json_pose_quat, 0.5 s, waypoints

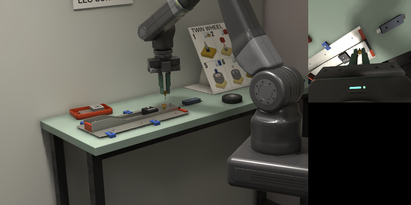R 522 -208 78, -1 0 -100, -77 -63 1, 11. Camera -296 1410 535, 45 -85 -27, -89 -46 -5
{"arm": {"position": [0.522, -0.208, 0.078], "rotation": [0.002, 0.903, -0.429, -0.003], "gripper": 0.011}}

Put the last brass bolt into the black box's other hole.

{"arm": {"position": [0.534, -0.178, 0.070], "rotation": [-0.001, 0.974, -0.227, -0.003], "gripper": 0.000}}
